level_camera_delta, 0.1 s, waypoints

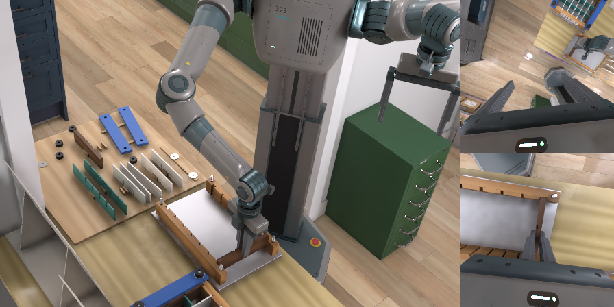R 138 1395 1209, 0 100 0, 60 0 -80, 11. L 489 867 1170, 0 100 0, -96 0 28, 128. Base. Camera 2320, 5 65 76, 100 -7 0

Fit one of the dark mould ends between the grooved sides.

R500518500499500500489 L500500500500500500500 B500500500
